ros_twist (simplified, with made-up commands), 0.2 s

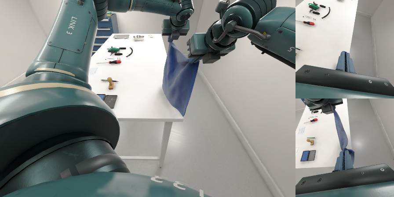R 494 243 1129, 43 56 -71, 79 -62 0, 4. L 636 457 1128, 50 54 -68, 73 -68 0, 3. Camera 88 61 1307, 52 54 -66, 72 -70 0

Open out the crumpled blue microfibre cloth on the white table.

right_twist: {linear: {x: 0.075, y: -0.067, z: 0.123}, angular: {x: -0.02, y: -0.01, z: -0.17}}
right_gripper: {position: 0.000}
left_twist: {linear: {x: 0.147, y: -0.118, z: 0.119}, angular: {x: 0.18, y: -0.15, z: -0.57}}
left_gripper: {position: 0.000}
